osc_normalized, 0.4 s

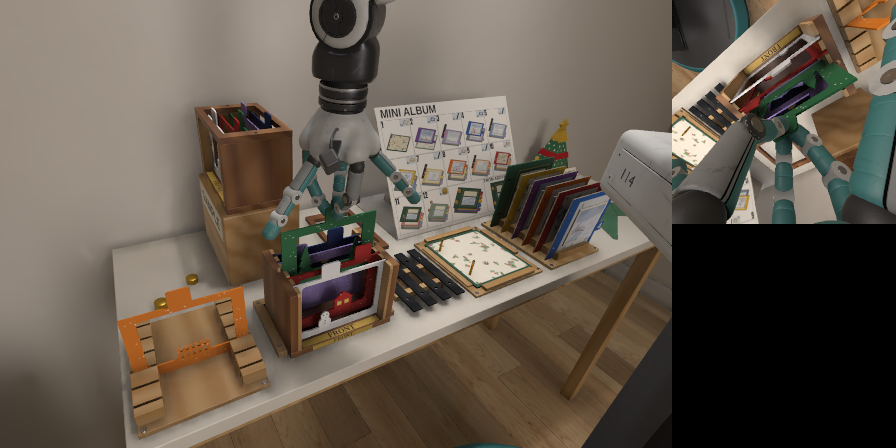R 494 -99 212, 1 -3 -100, 63 -78 3, 2, tips 0 -5 145, 113 -37 129, 7 9 146, -7 9 146, -113 -37 129. Camera 422 385 486, 12 -85 -52, -98 -17 5

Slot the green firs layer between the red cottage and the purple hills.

[-0.005, -0.009, -0.354, 0.033, 0.015, 0.000, 1.00, 0.000, 0.000, 0.000, 0.000, 0.000, 0.000, 0.000, 0.000, 0.000, 0.000, 0.000, 0.000, 0.000, 0.000, 0.000]
